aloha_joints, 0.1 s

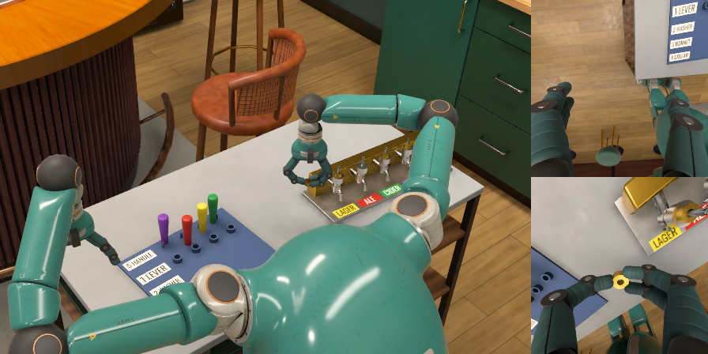R joints 106 76 -76 108 -81 89 -5, 483 -244 128, -2 -3 -100, -49 -87 3, 11, tips 0 -16 129, 12 12 131, -12 13 131. L joints 133 124 -75 123 -58 115 -56, 276 421 307, 0 -1 -100, 0 -100 1, 126, tips 0 75 145, 12 -74 147, -12 -74 147. Torso joints 415. Base. Camera -745 634 1335, 67 -41 -62, -50 -87 4
[2.327, 2.170, -1.308, 2.140, -1.013, 2.014, -0.979, 1.00, 0.000, 0.075, 0.145, 0.012, -0.074, 0.147, -0.012, -0.074, 0.147, 1.850, 1.328, -1.321, 1.883, -1.408, 1.547, -0.089, 0.09, 0.000, -0.016, 0.129, 0.012, 0.012, 0.131, -0.012, 0.013, 0.131, 0.415, 0.000, 0.000, 0.000]

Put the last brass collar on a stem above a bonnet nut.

[2.327, 2.170, -1.308, 2.140, -1.013, 2.015, -0.979, 1.00, 0.000, 0.075, 0.145, 0.012, -0.074, 0.147, -0.012, -0.074, 0.147, 1.828, 1.424, -1.302, 1.833, -1.394, 1.573, -0.232, 0.00, 0.000, -0.012, 0.128, 0.012, 0.009, 0.129, -0.012, 0.008, 0.128, 0.415, 0.000, 0.000, 0.000]
